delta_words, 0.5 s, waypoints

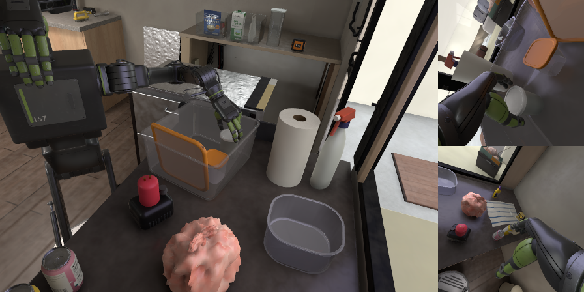R -337 232 549, 0 100 0, 44 0 -90, 96, tips 15 -12 123, 21 106 124, 4 106 125, -13 107 122, -28 104 102. L 80 568 865, 26 96 8, -58 8 81, 82, tips 15 2 125, 24 -95 126, 6 -96 125, -10 -42 63, -22 -40 56. Camera 676, 4 59 81, 100 -7 0

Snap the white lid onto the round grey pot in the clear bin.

R right 0 tipaway 0 L right 5 up 10 near 2 tipnear 3 ccw 1 tipleft 11 open 1t500500500i500501500m500500500r500501502l501500503
